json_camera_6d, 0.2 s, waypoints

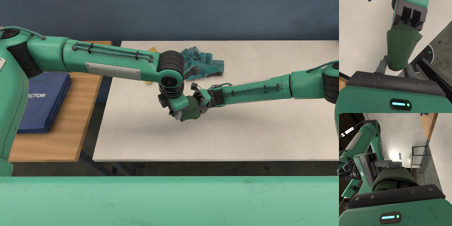R 27 -13 595, -86 27 -43, -24 53 81, 20. L 18 -6 596, 7 50 86, 47 74 -47, 43. Base. Head 0 57. Camera 663, 0 -54 -84
{"right": {"position": [0.027, -0.013, 0.595], "rotation": [-0.449, -0.803, 0.391, -0.244, 0.531, 0.812], "gripper": 0.020}, "left": {"position": [0.018, -0.006, 0.596], "rotation": [0.877, -0.444, 0.184, 0.475, 0.743, -0.472], "gripper": 0.043}, "base": [0.000, 0.000, 0.000], "head": [-0.002, 1.000]}

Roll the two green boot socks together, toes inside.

{"right": {"position": [0.027, -0.013, 0.595], "rotation": [-0.449, -0.803, 0.391, -0.241, 0.530, 0.813], "gripper": 0.021}, "left": {"position": [0.019, -0.005, 0.595], "rotation": [0.877, -0.443, 0.184, 0.474, 0.743, -0.472], "gripper": 0.041}, "base": [0.000, 0.000, 0.000], "head": [-0.002, 1.000]}
